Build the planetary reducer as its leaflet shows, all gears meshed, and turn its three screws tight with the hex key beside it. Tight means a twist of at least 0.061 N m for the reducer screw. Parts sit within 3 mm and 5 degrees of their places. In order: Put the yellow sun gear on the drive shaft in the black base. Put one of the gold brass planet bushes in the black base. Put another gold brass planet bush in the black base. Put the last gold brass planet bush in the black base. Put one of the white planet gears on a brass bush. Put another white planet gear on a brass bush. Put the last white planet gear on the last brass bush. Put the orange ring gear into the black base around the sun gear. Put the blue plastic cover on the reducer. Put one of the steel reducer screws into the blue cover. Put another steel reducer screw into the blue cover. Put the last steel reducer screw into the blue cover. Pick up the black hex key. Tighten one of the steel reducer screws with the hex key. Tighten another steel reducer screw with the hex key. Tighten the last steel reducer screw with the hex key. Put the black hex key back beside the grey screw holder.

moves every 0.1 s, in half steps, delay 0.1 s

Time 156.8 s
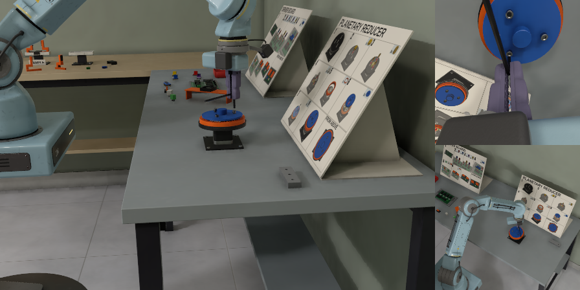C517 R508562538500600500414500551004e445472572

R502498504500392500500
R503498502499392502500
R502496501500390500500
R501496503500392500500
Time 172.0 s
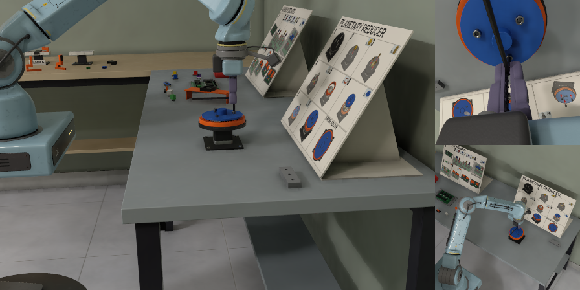C517 R507565538500600501529500596004e451487590

R502502501500560500500
R500502500498538499500
R500502500498520499500
hold
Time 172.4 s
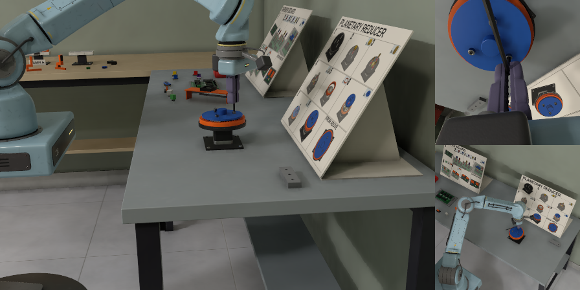C517 R507565539500600500558500582004e452492594

hold
R501494498500482500500
R501488498500460500500
R501488498500430500500
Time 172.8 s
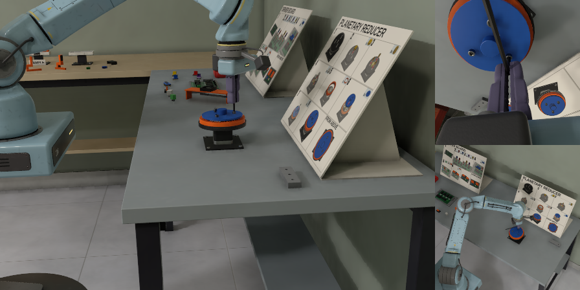C517 R507564539500600500551500586004e451489592

R501494498500404500500
R502498497500392500500
R503498499500390500500
R503498499500390500500
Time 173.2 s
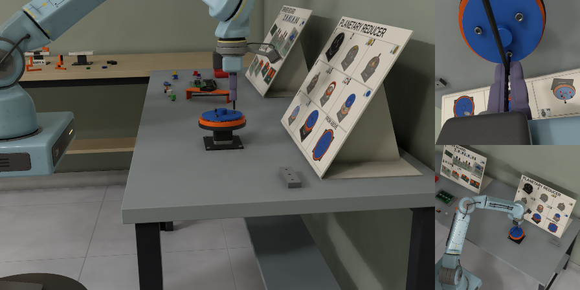C517 R508563538500600500481500598004e448480583

R503496499500392500500
R503496499500392500500
R502498501500392500500
R502498501500392500500
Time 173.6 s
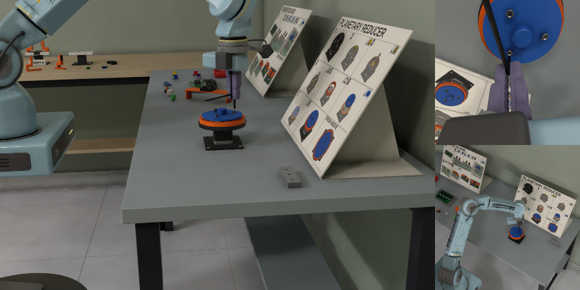C517 R508563538500600500414500551004e445473573

R503498502500392500500
R502498504498392499500
R501496503498390499500
R501496503497390501500
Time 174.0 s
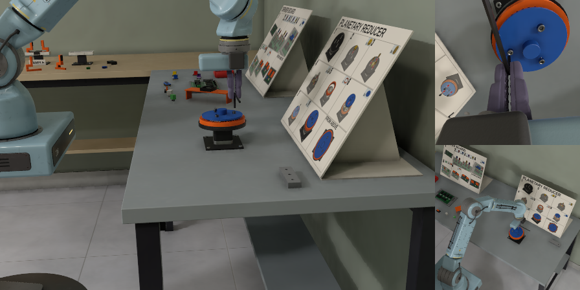C517 R509562539500600500408500461004e443469564

R501498503499390502500
R500498504500392500500
R499498502500390500500
R498498503500390500500
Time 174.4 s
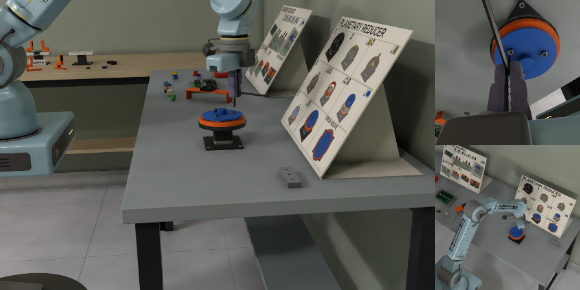C517 R509562539500600500457500410004e441467556

R499498502500390500500
R497496501498392499500
R497498501499392497500
R497498501500390500500
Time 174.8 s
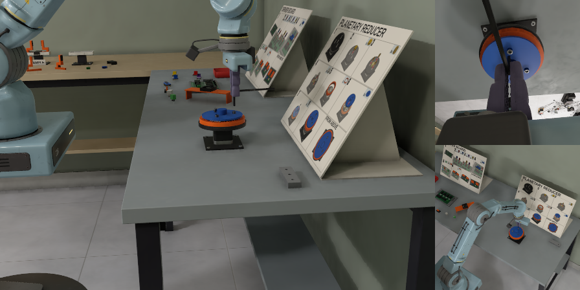C517 R508561540500600500539500408004e440466548

R496498500500392500500
R497500501500390500500e493500473
R497498498500390500500
R498500499500390500500
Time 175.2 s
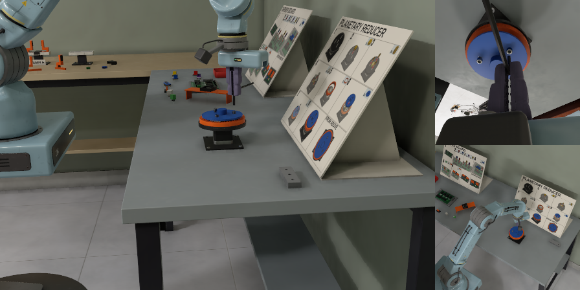C517 R508561540500600500595500467004e438466541

R498500496500392500500
R499500497500390500500
R499500497500392500500
R499500497500402500500
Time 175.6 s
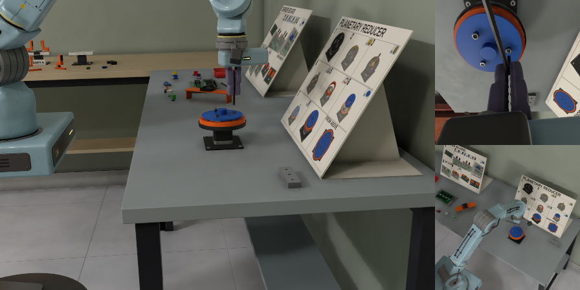C517 R507561539500600500582500557004e437467534

R498500499500422500500
R500500500500442500500
R501502498500460500500
R501500498500480500500
